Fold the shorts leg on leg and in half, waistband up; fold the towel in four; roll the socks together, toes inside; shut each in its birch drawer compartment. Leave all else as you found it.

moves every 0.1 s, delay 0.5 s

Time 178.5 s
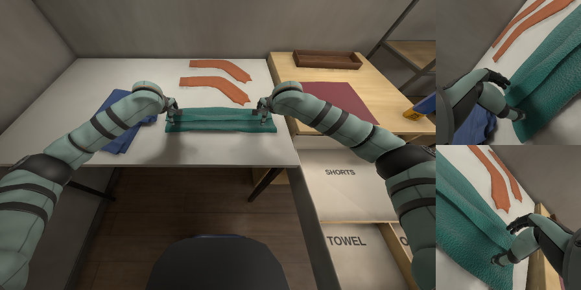C557 R546608356500600505499495600071t512498604i518582605m503582605e604570283 L458608356500600505501505400075t513504605i518416606m503417606e404577280 E500542

R494499503504500500500 L505499503504500500500
R495499503504500500500 L505499503504500500500
R495498503504500500500 L505498503504500500500
R496498502504500500500 L504498502504500500500
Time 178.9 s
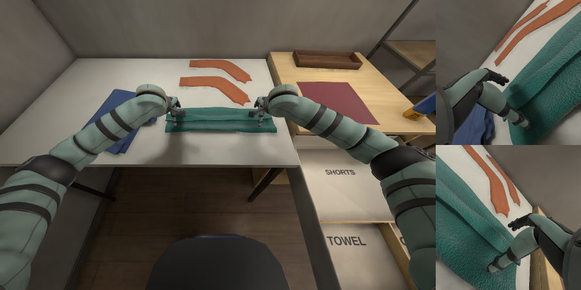C557 R544608359500599512499488599080t512490603i518588605m503589605e602572283 L461608358500599511500511401081t513510603i518414605m503411605e405578280 E500542

R496498502504500500500 L503498502504500500500
L502499501
hold
R500499499
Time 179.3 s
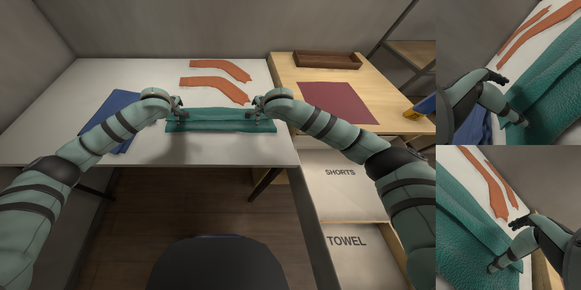C557 R541608361500598518499482598080t512490603i518589604m503589605e601573283 L463608360500598517501517402081t513510603i518414605m503411605e407580281 E500542

hold
L501498499
R498498502 L502498501
R496499505 L504498504
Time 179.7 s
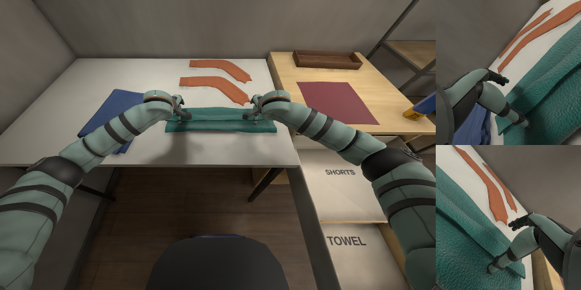C557 R540608362500598521499479598080t512490603i518589604m503589605e600574283 L464609361500598521501521402081t513510603i518414605m503411605e408580280 E500542

R495499506 L504499506
R496499506 L504499507
R497499506 L504498506
R498498506500500500500 L504498506
R499498507 L502498507
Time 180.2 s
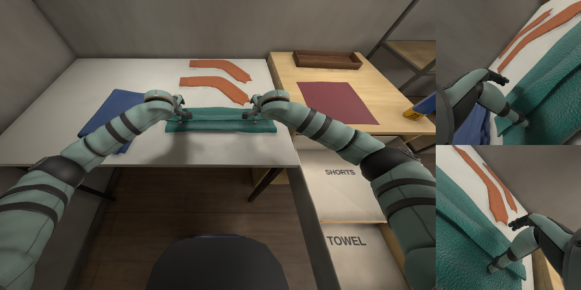C557 R539609363500598521499479598080t512490603i518589604m503589605e599574284 L465609362500598521500521402081t513510603i518414605m503411605e409580281 E500542

R499498508 L501498508
R500499508 L501498508
R500498508 L501498508
R500498509 L501498509
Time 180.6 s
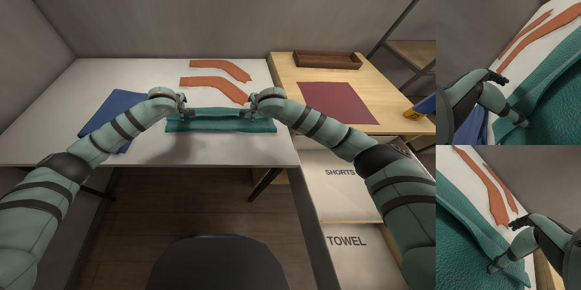C557 R538609366500598521499479598080t512490603i518589604m503589605e596574286 L467609366500598521501521402081t513510603i518414605m503411605e412580283 E500542

R500498510 L501498509
R500498509 L501498509
R500498509 L501498510
R500498510 L501498510
